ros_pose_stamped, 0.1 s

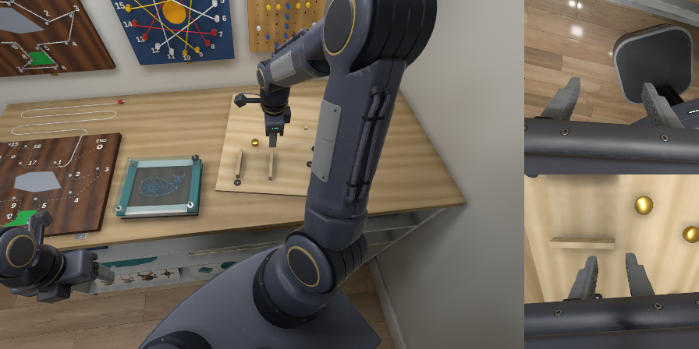R 410 -356 98, 0 0 -100, 84 -55 0, 32. L 311 200 121, 0 0 -100, -35 -94 0, 72. Base. Head -36 58. Camera 28 -41 690, 43 -31 -85, -59 -81 0
right_pose: {position: {x: 0.4104, y: -0.3555, z: 0.0983}, orientation: {x: -0.880, y: -0.475, z: -0.002, w: 0.000}}
right_gripper: {position: 0.0324}
left_pose: {position: {x: 0.3113, y: 0.1998, z: 0.1215}, orientation: {x: -0.984, y: 0.177, z: 0.000, w: 0.000}}
left_gripper: {position: 0.0723}
base: {forward: 0.0000, left: 0.0000, turn_left: 0.000}
head: {pan: -0.627, tilt: 1.015}

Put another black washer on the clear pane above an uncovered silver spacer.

right_pose: {position: {x: 0.3846, y: -0.4100, z: 0.0979}, orientation: {x: -0.880, y: -0.475, z: -0.001, w: 0.000}}
left_pose: {position: {x: 0.3113, y: 0.1998, z: 0.1215}, orientation: {x: -0.984, y: 0.177, z: 0.000, w: 0.001}}
head: {pan: -0.625, tilt: 1.015}
